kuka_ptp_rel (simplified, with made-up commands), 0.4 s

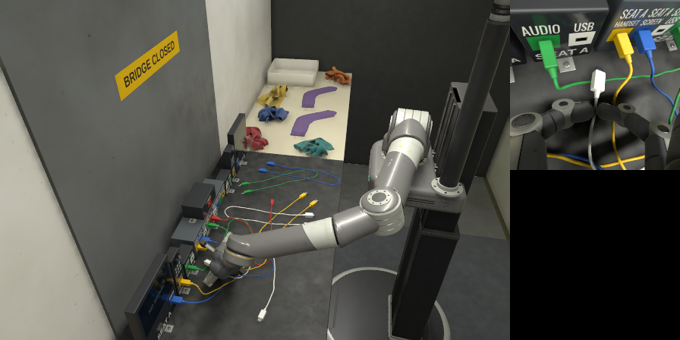R joints -85 96 -74 72 40 62 115, 624 397 16, 47 -36 -81, -30 -92 24, 4, tips 0 -14 158, 30 122 160, 0 12 160, -30 125 157. Torso joints 869. Camera 225 1206 1047, 24 -78 -58, -96 -27 -3

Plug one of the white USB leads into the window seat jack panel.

PTP_REL {A1 0.02, A2 0.03, A3 -0.01, A4 -0.07, A5 -0.02, A6 0.03, A7 0.04}
GRIP(0.6)
SET_thumb({thumb_x 0.0, thumb_y 4.0, thumb_z 0.5})
SET_middle({middle_x 0.0, middle_y -5.2, middle_z 0.7})
